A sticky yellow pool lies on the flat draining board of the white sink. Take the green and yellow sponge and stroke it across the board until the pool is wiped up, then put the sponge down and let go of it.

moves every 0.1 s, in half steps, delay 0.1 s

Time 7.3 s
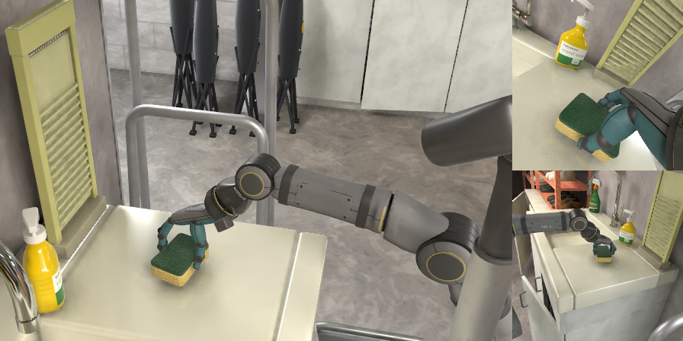C533 R475675458482596480412493547054t512505605i518571605m504573605e581646432

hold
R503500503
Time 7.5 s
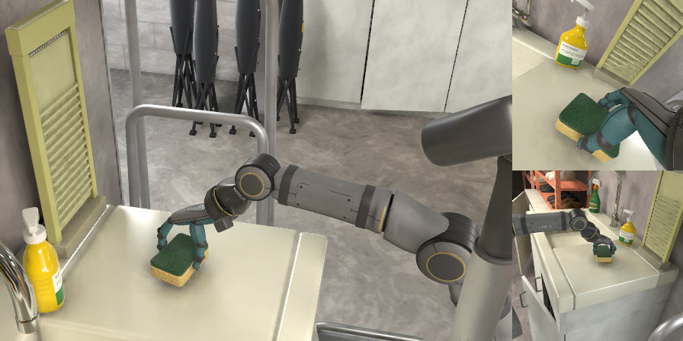C533 R475675458482596480412493547054t512505605i518571605m504573605e581646432

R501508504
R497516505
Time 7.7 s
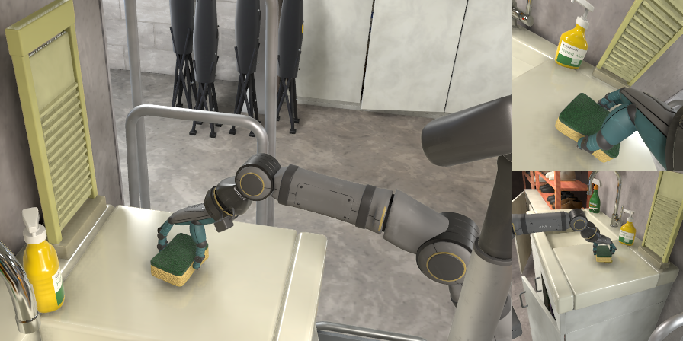C533 R475675458482596480412493547054t512505605i518571605m504573605e581646432

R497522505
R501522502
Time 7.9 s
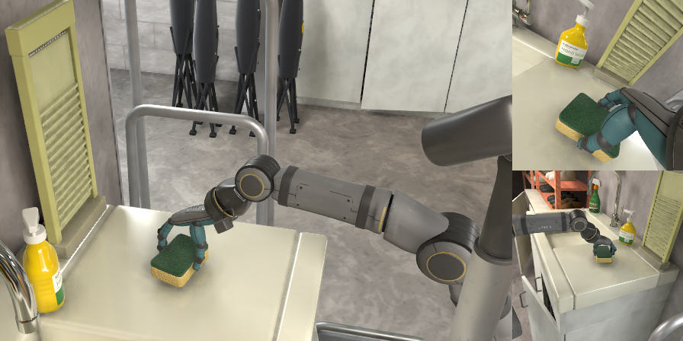C533 R475676459482596480412493547054t512505605i518571605m504573605e581646432

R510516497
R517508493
